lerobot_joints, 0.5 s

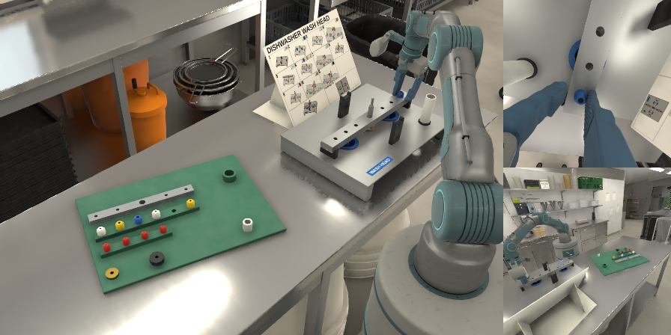R joints 30 59 53 5 64 38, 691 -359 126, 10 4 -99, 94 33 10, 34. Torso joints 278. Base. Camera -457 710 1041, 70 -32 -64, -42 -91 1
{"j1.pos": 30.1, "j2.pos": 59.0, "j3.pos": 52.9, "j4.pos": 5.2, "j5.pos": 64.3, "j6.pos": 38.1, "grip.pos": 38, "t1.pos": 277.6, "forward.pos": 0.0, "left.pos": 0.0, "turn_left.pos": 0.0}

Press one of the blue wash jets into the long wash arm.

{"j1.pos": 29.7, "j2.pos": 57.4, "j3.pos": 51.9, "j4.pos": 5.0, "j5.pos": 66.9, "j6.pos": 38.8, "grip.pos": 37, "t1.pos": 277.6, "forward.pos": 0.0, "left.pos": -0.1, "turn_left.pos": 0.0}
